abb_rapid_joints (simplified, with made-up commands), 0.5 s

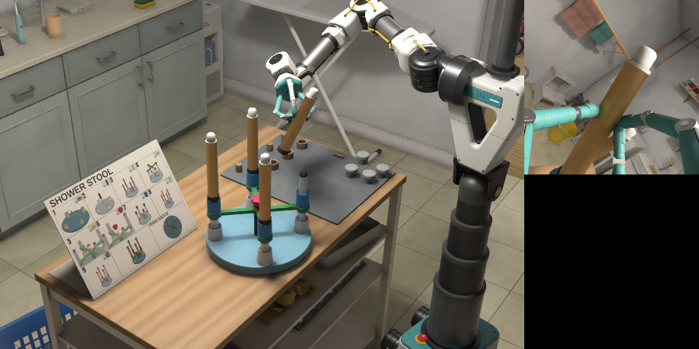R joints 71 117 -98 119 11 56 125, 393 -365 408, 57 82 -5, 76 -50 41, 21, tips 0 -23 197, 3 13 195, -4 13 195. Torso joints 419. Base. Camera 1709 920 1383, -57 -62 -54, -74 68 0
MoveAbsJ [71.0,117.3,-98.4,118.8,10.7,56.4,125.0], v10, fine, tool0;
g_MoveTo 20.8;
Set_thumb [0.0,-22.7,197.2];
Set_index [3.0,13.4,195.0];
Set_middle [-3.9,13.4,195.0];
Set_torso [418.7];
Set_base [0.0,0.0,0.0];

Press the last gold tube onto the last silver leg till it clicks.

MoveAbsJ [69.2,117.9,-102.2,126.3,19.4,49.1,135.2], v60, fine, tool0;
g_MoveTo 45.3;
Set_thumb [0.0,19.9,180.2];
Set_index [-29.8,-16.5,171.0];
Set_middle [29.2,-16.5,171.9];
Set_base [0.1,0.0,0.0];
